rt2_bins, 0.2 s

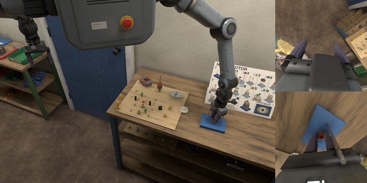R -59 -584 55, 0 1 -100, -99 -11 0, 29. L 318 388 385, 0 0 -100, 0 -100 0, 94. Base. Camera -754 51 995, 74 -16 -66, -22 -98 -1

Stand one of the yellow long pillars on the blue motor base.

0 129 128 138 128 128 128 177 128 128 128 128 128 128 0 128 128 128
